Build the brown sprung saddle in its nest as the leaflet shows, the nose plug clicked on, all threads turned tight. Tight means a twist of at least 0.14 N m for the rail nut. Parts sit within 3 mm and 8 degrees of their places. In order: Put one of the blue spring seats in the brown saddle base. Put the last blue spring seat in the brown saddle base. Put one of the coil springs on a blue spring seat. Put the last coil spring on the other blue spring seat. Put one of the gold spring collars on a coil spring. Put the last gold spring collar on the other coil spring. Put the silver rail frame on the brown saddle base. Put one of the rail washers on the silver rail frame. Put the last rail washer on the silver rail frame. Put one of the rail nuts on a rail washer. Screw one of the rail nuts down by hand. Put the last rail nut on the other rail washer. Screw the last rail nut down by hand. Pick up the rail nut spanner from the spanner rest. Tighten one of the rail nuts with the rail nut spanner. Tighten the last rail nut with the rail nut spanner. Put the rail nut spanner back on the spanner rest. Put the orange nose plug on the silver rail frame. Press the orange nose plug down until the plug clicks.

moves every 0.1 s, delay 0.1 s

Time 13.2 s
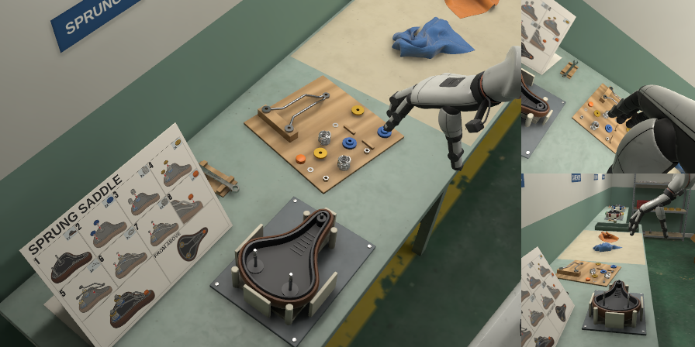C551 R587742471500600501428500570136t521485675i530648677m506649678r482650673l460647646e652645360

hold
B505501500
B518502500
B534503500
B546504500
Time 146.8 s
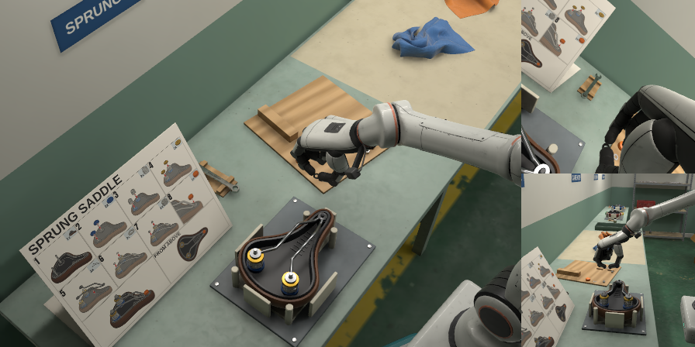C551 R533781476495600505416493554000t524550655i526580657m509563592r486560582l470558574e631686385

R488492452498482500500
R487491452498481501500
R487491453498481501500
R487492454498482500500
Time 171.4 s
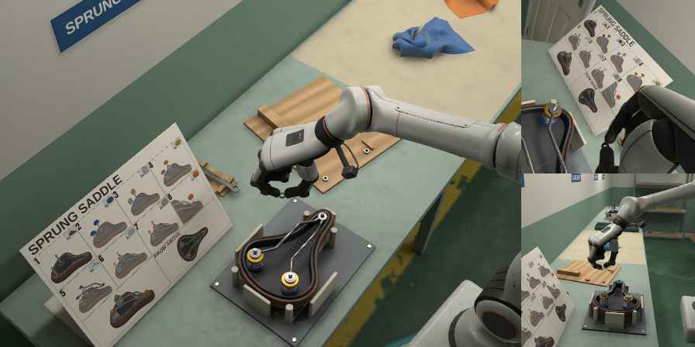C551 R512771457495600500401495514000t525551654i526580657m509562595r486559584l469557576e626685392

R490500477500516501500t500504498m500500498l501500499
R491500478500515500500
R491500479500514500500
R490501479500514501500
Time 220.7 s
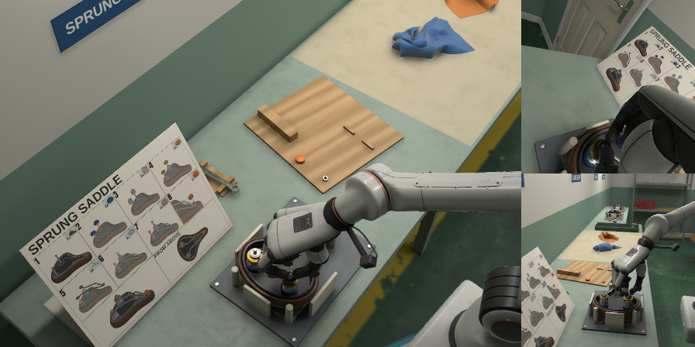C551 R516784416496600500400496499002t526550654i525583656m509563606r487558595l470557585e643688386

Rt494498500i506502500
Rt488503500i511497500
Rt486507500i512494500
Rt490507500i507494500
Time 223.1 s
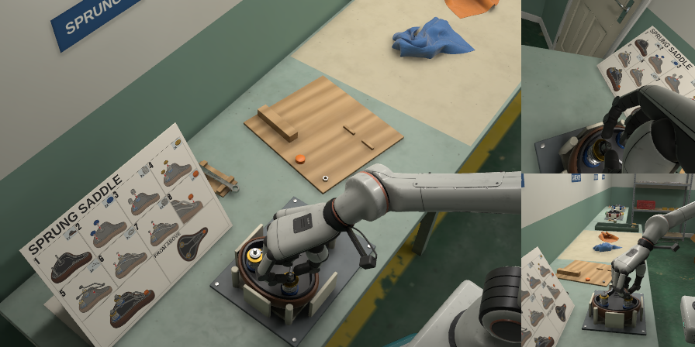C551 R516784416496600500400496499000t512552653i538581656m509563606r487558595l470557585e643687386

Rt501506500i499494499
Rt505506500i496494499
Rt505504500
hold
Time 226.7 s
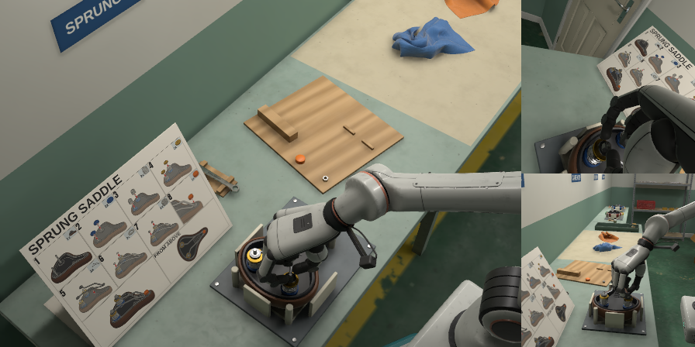C551 R516784416496600500400496499000t513552654i537582656m509563606r487558595l470557585e643687386

Rt497503500i503498500
Ri501497500
Rt500503499i499497499
Rt503504499i497496499
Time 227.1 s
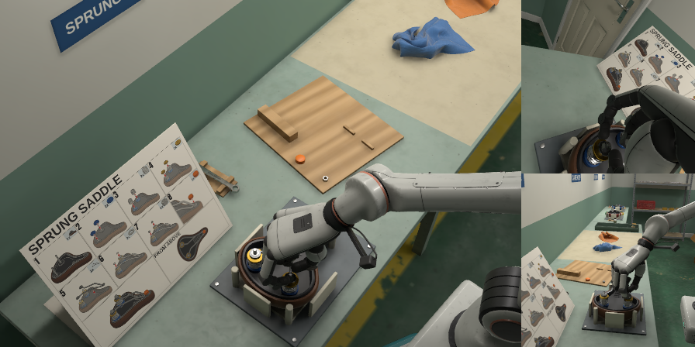C551 R516784416496600500400496499000t510555654i539579656m509563606r487558595l470557585e643688386

Rt505505499i496495499
Rt505504500
Rt504502500
hold
hold
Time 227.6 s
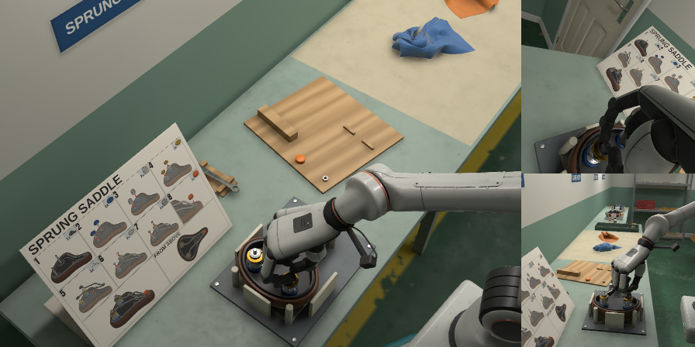C551 R516784416496600500400496499000t513557654i536576656m509563606r487558595l470557585e643688386

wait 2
Rt504502499i498499498
hold
Ri498498499
hold
Rt501500499i501500499
Rt499497500i503502500
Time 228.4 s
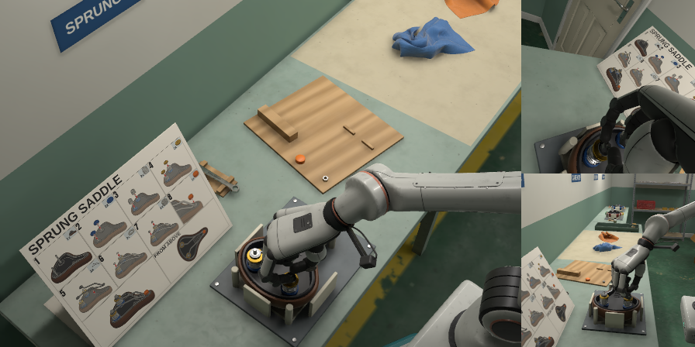C551 R516784416496600500400496499000t513557654i536577656m509563606r487558595l470557585e643687386

Rt498496500i503504500
Rt500495500i500505500
Rt506494500i495506500
Rt511494500i491505500
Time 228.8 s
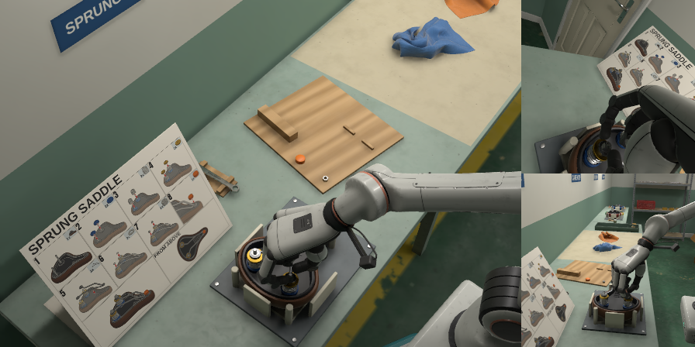C551 R516784416496600500400496499001t514551654i536583656m509563606r487558595l470557585e643688386

Rt511496500i491504500
Rt498501500i501499500
Rt500500501i499500501m500499500l500499500
Rt503499501i497501501m500498500r499499499
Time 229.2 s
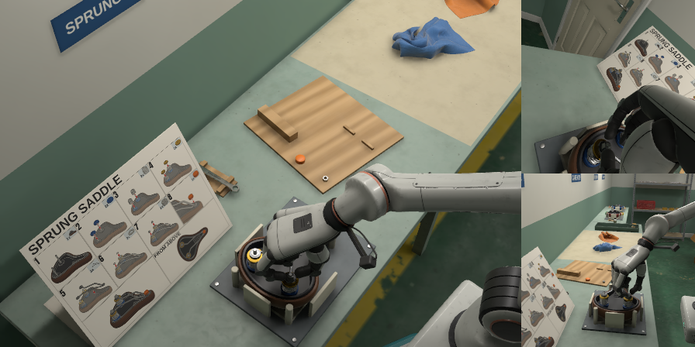C551 R516784416496600500400496499004t519549654i531585656m509563606r487558595l470556585e643688386

R501498500t505498501
R501492501
R501484502500501500500i498500500
R502473506500503500500t500499500
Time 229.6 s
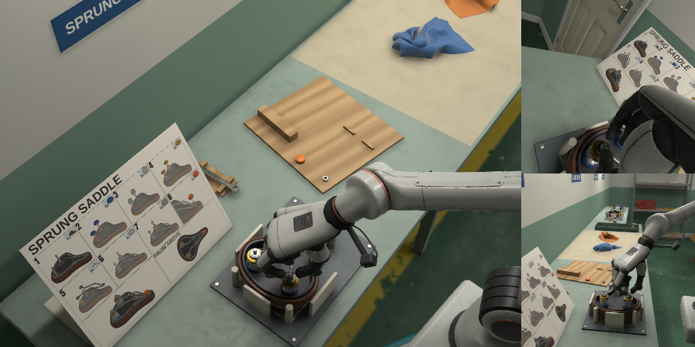C551 R516780416496600500400496500006t524547655i526587657m509562606r486557594l470556585e644688385

R505468513500506500500i499500500
R508477524500512500500
R510492532500516500500
R511503534500517499500
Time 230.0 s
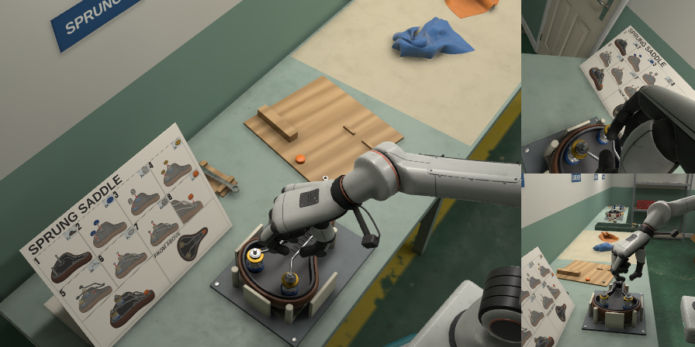C551 R519771425495600500401495516006t524546655i525587657m509562606r486557594l470556585e648689382

R511506535500518499500
R511506534501519499500
R511505534501519499500
R511505534502518500500
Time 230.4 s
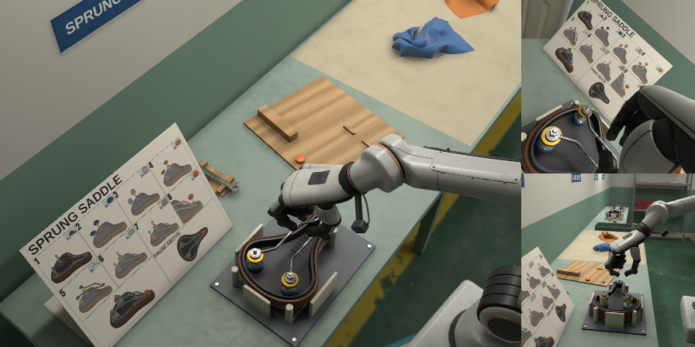C551 R524773440496600500409496542006t524546655i525587657m509562606r486557594l470556585e647689380

R511506535502518500500
R511507534501519499500
R511507533501518499500
R511509533502518499500
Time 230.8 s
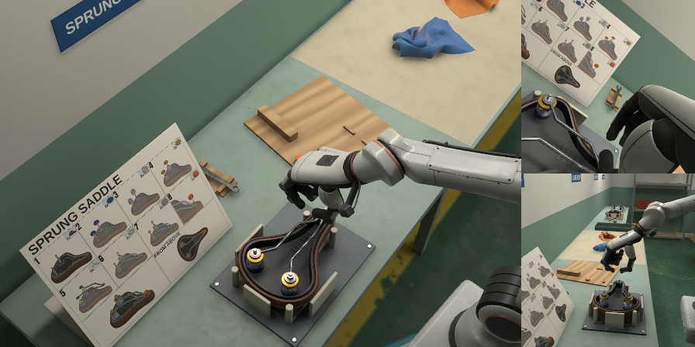C551 R529776454496600501424497565006t524546655i525587657m509562606r486557594l470556585e643688380

R510510533502518499500
R510511533501519499500
R510511533501519500500
R511511533502518500500
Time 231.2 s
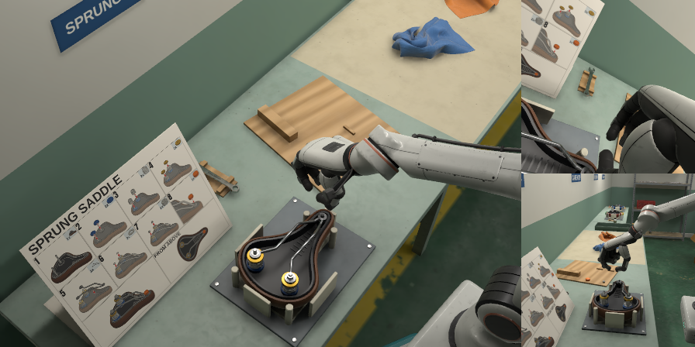C551 R533780467497600502442497582006t524546655i525587657m509562606r486557594l470556585e639687383

R511511532502518499500
R511512532501519499500
R510512533501519499500
R511513534502518499500
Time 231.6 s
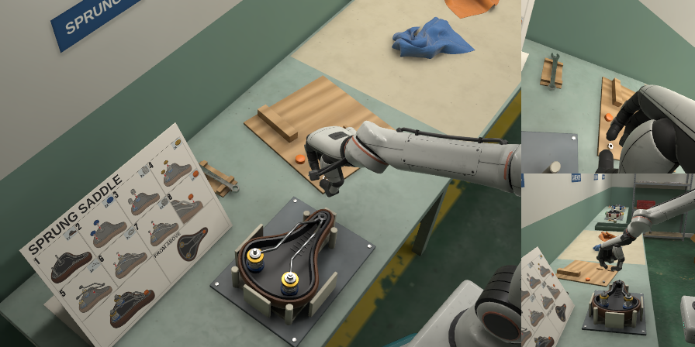C551 R538785482498600502470497595007t524546655i525587657m509562606r486557594l470556585e629685389

R511513536502517499500
R512516536501513499500
R511518535501509499500
R509520524
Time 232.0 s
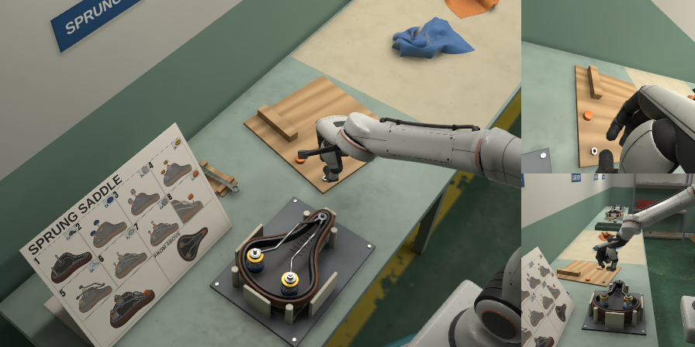C551 R542791496499600503488497599007t524546655i525587657m509562606r486557594l470556585e621685396

R505519512
R502512503
hold
hold
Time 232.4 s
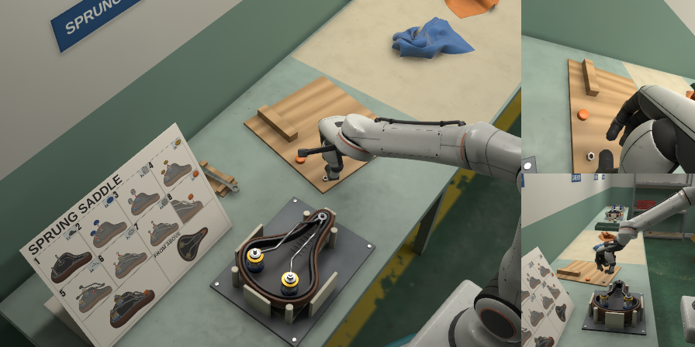C551 R544797501500600503490497599007t524546655i525587657m509562606r486557594l470556585e616686401

hold
R501505500500502500500
R500511500500505500500
R500518499500508500500
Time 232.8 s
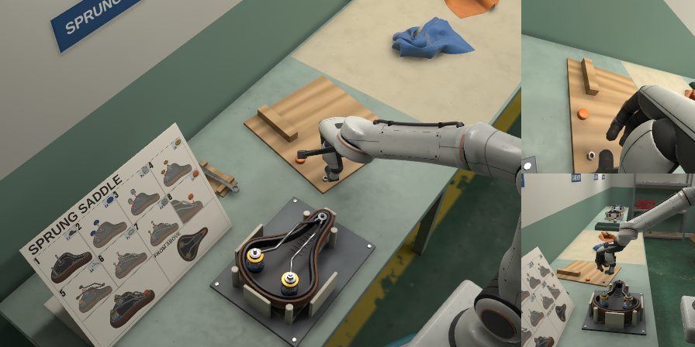C551 R544799501500600504493496600007t524546655i525587657m509562606r486557594l470556585e616686401

R500522499501510501500
R500524500501508500500
R500521500500505500500
R500515500
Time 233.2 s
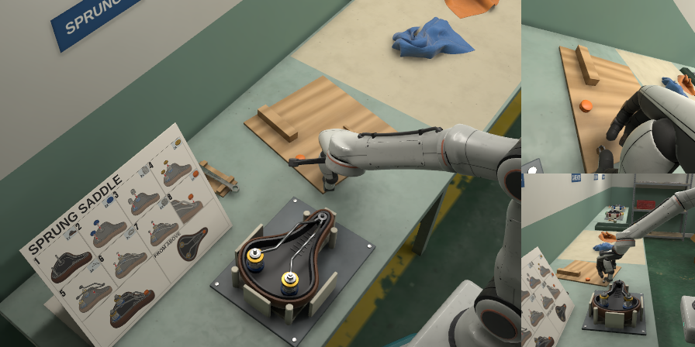C551 R543810501500600504506496600007t524546655i525587657m509562606r486557594l470556585e609687407

R501509499
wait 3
R501501500
hold
hold
R500502500i500501500
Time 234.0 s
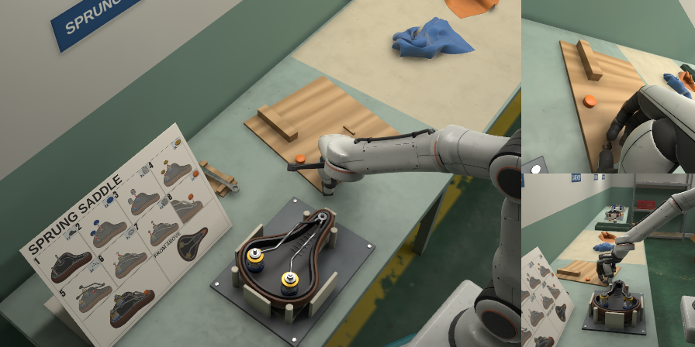C551 R543812501500600504506496600007t524546654i525587656m509562606r486557594l470556585e608688408

hold
Rt501500500
hold
R501501500
Rt501502501i500498501
Rt500504501i500496501
Ri500495500
R501502499t500504500i501495500
Rt500503500i501495500
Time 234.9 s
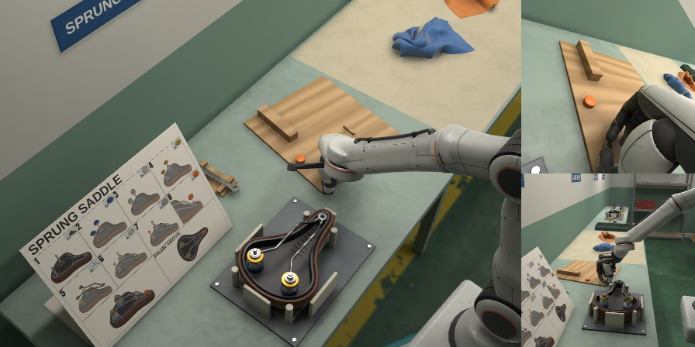C551 R543812501500600504506496600002t524549655i525584657m509561606r486557594l470556585e608688408

Rt500503500i501495500
Rt500499499i500499499
Rt500501498i500498498m500500497r500501498l500500498
Rm500500495r500500496l501500496
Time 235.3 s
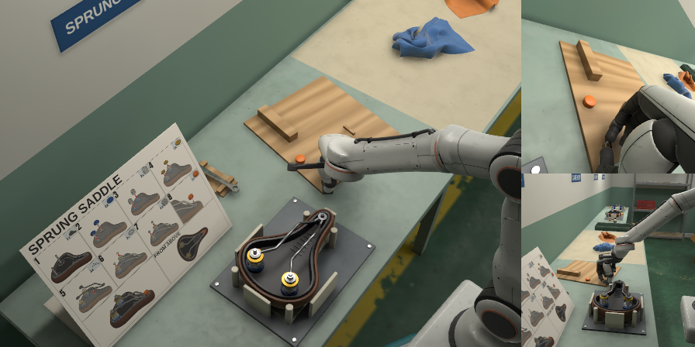C551 R543812501500600504506496600000t524550654i526582656m509561606r486557594l470556585e608688408

Rt500502500i500497500r500500496
Ri500498500m500500495r500500496l501501496
hold
Rm500500496r500501497l500501497
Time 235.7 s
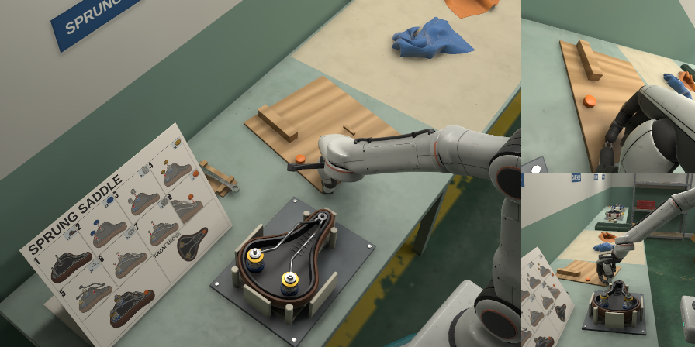C551 R543812501500600504506496600000t524550654i526581656m509562599r486557589l470556580e608688408

R501500499
R501497499i500498499m500501498r500502498
R501493500
R500485500
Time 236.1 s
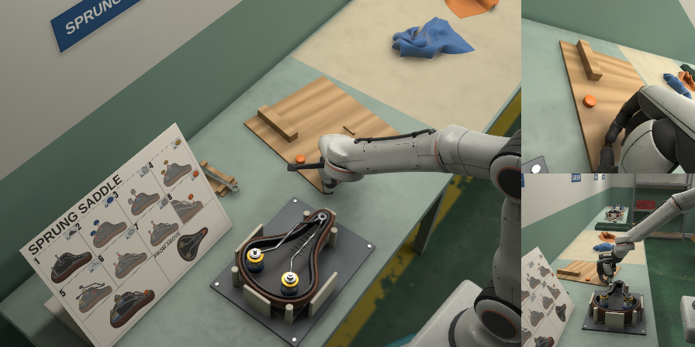C551 R544811501500600504506496600000t524550655i526581656m509562596r486559586l469557577e608688408

R500480500
R500485500
hold
hold
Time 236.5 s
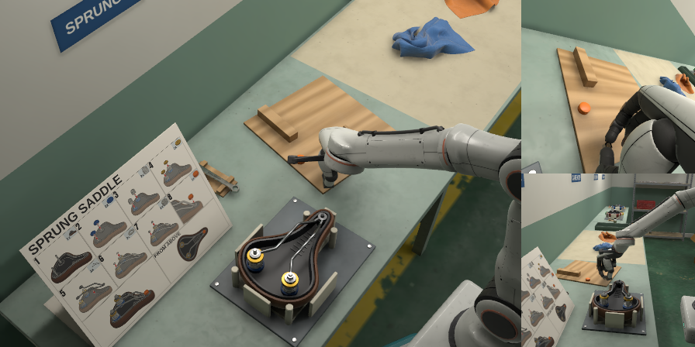C551 R543806501500600504506496600000t524550655i526581656m509563595r486559586l469557577e611687405

hold
R501492499
R501484499
R499473498500499500500
R498468495500498500500
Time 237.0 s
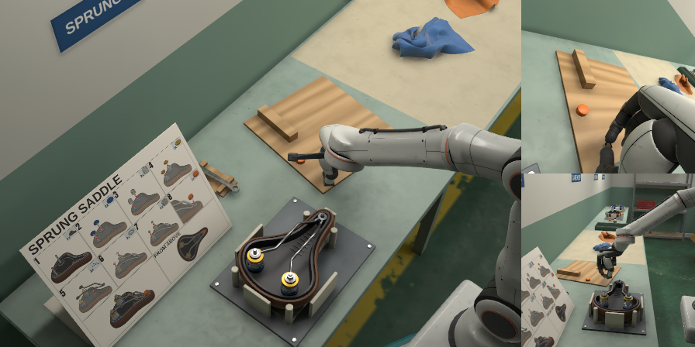C551 R543801501500600504506496600000t524550655i526581656m509563595r486559586l469557577e613686403

R493465487500493500500
R488469479499487500500
R484478475499484500500
R483487473500483500500
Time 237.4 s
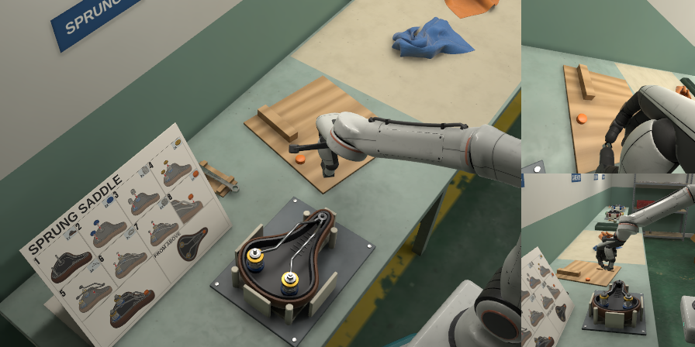C551 R539787494499600504492496600000t524550655i526581656m509563595r486559586l469557577e621685396

R483492472500482500500
R483492472499481500500
R483493472498482500500
R482494472499482501500
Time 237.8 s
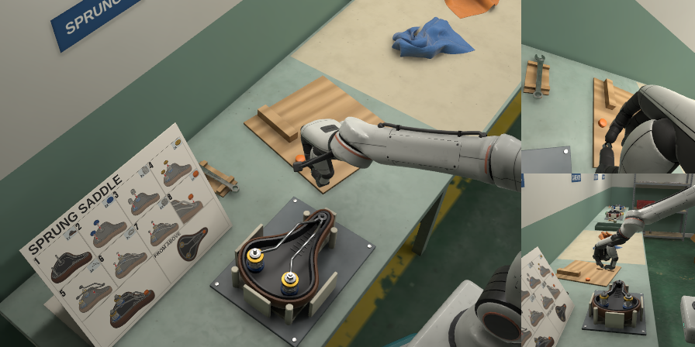C551 R531783482499600505466496594000t524550655i526581656m509563595r486559586l469557577e627685391

R482494472499482501500
R482493471499482501500
R483493471499482501500
R483493471498482501500
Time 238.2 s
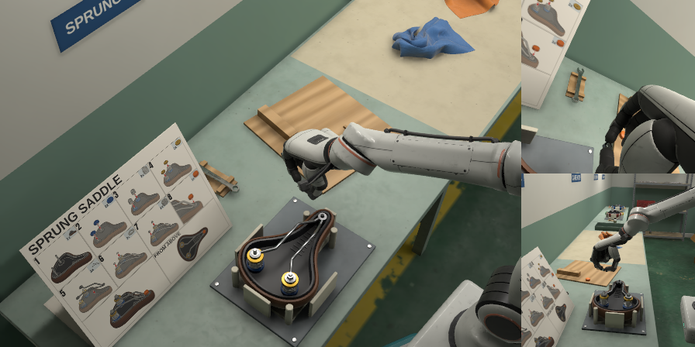C551 R524781472498600504445495583000t524550655i526581656m509563595r486559586l469557577e630685389

R482493472498482500500
R482493472499482500500
R482494472499482501500
R482493472498482501500
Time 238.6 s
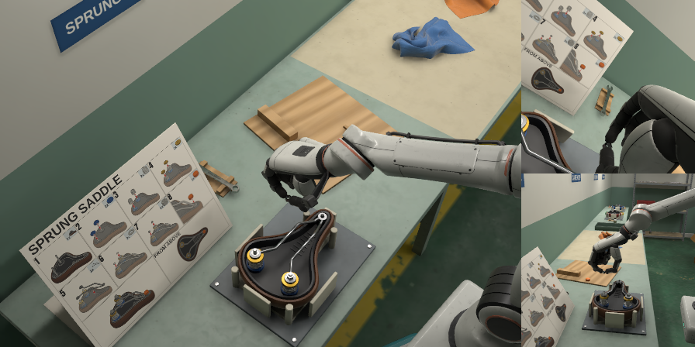C551 R515777458498600504422496563000t524550655i526581656m509563595r486559586l469557577e632686389

R482493472498482501500
R482493471499482501500
R480494469499483501500t500503499i500498500r500500499
R480496468498485501500
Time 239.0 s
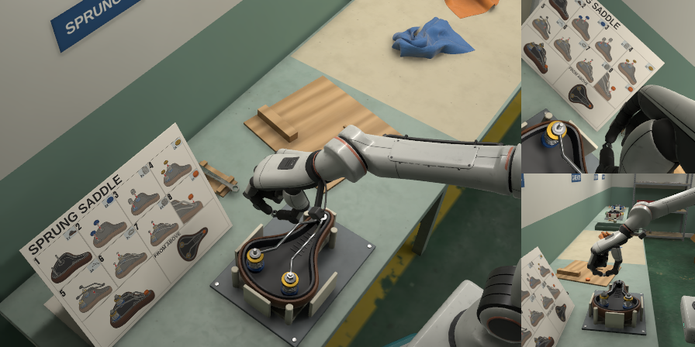C551 R508774447497600503410496542000t524550655i526581656m509563595r486559586l469557577e631685389

R482504471498490500500
R486512478499495501500
R492515487
R498513496t501502499i501497499
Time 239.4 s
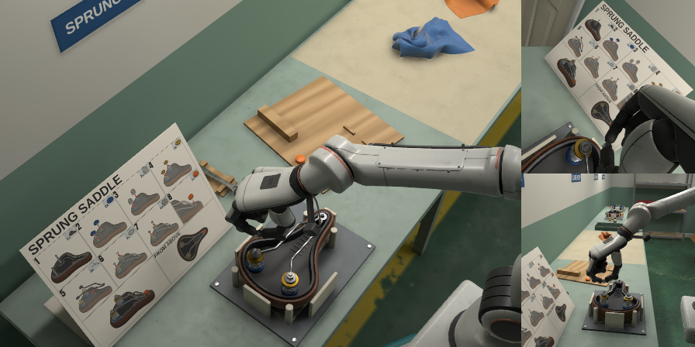C551 R499777434497600502404496527000t524551654i526582657m509563595r486559585l469557577e627685392

R501507500
R501503500499500500500
hold
hold
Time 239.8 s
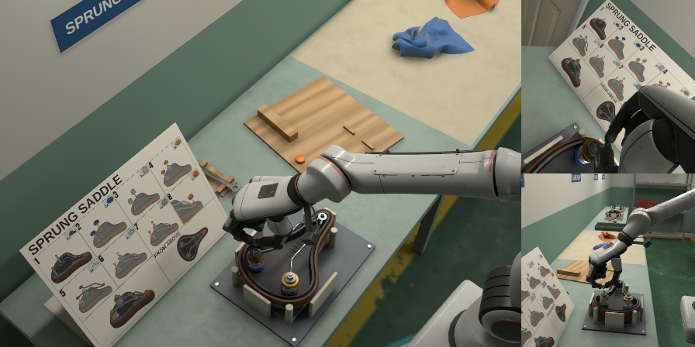C551 R499779433496600501404496527000t525551654i526581657m509563595r486559585l469557577e626685392

hold
R500500498
R499500496
R499499495
R499499495
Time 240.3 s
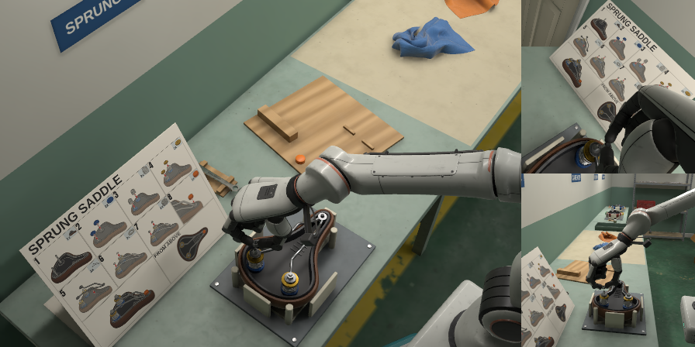C551 R498780432496600501404496527000t525551654i526581657m509563595r486559585l469557577e626685392

R500500496
R500502498
R501504500
R501505500
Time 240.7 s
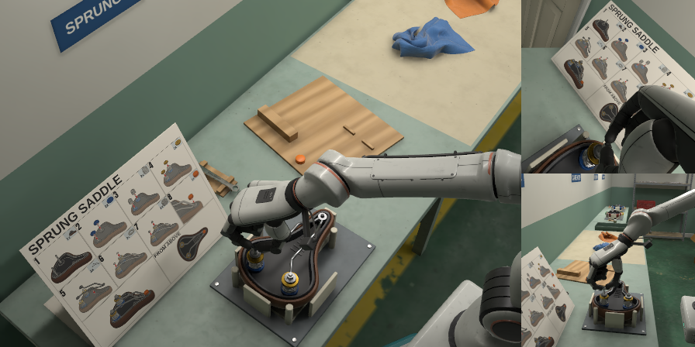C551 R498780431496600501404496527000t525551654i526581657m509563595r486559585l469557577e626685392

R501504500
R501504500
R501504501
R501504501
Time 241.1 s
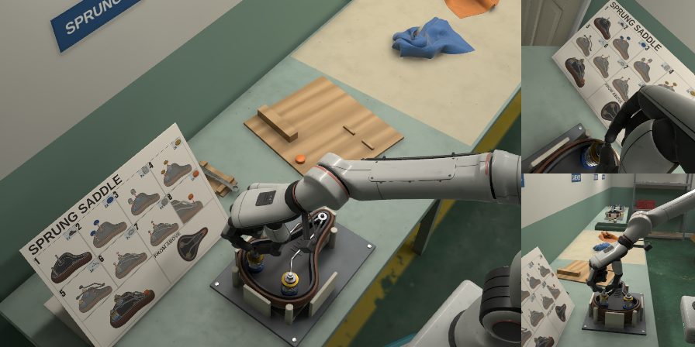C551 R498782431496600501404496527000t525551654i526581657m509563595r486559585l469557577e626685393

R501503500
hold
hold
hold
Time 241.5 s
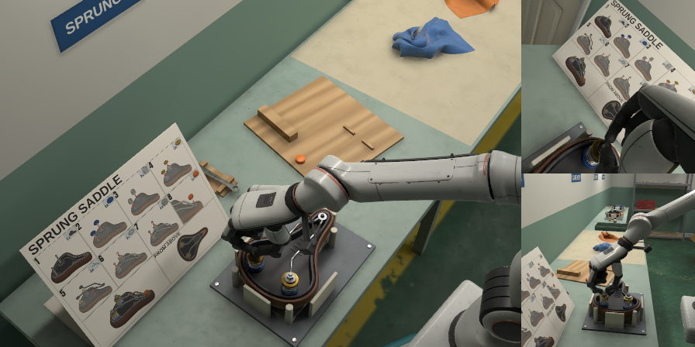C551 R498784431496600501404496527000t525551654i526581657m509563595r486559585l469557577e625685393

Rm500500501r500500501l500500501
Rt500498500i500503500m500500503r500500502l500500502
Rt499495500i500505500m500500504r500499504l500499503
Rt496496500i503504500m500500504r500499504l501499503
Rt492499500i508500500m500500504r500500503l501500503
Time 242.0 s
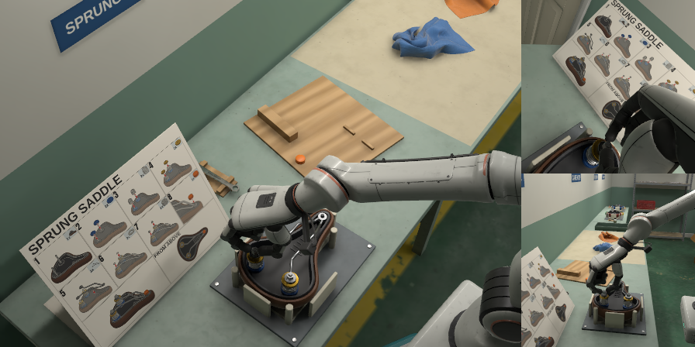C551 R498784431496600501404496527005t524547654i526584657m509562599r486558588l469556580e625685393

Rt489504500i511496500r500500503
Rt490506500i510494500m500500503l500500502
Rt495506500i504494500r500500502l500500502
Rt500506499i499495499m500501502
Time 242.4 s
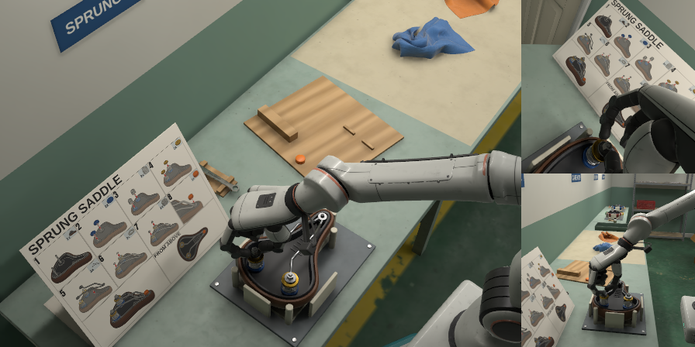C551 R498784431496600501404496527000t511552654i539579657m509562603r486558592l469556583e625685393

Rt504506499i496495499r500500501
Rt505504500i496496499r500500501l501500501
Rm500500501r500500501
Rt504502499i497498499r500500501
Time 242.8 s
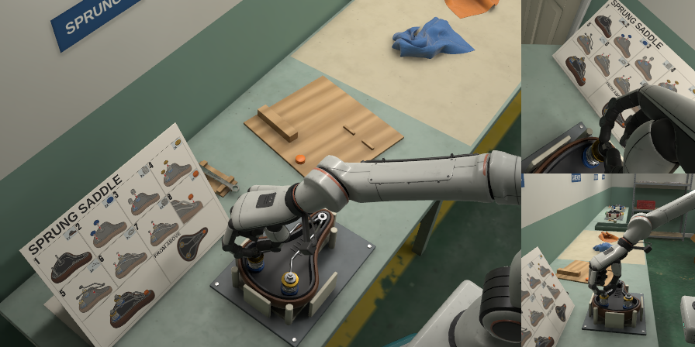C551 R498784431496600501404496527000t514555655i536576657m509563605r486558593l470556584e625685393

Rt506501499i497499499l500500501
Rt507501498i496499498r500500501
Rt507501498i495499498
Rt508501498i495499498
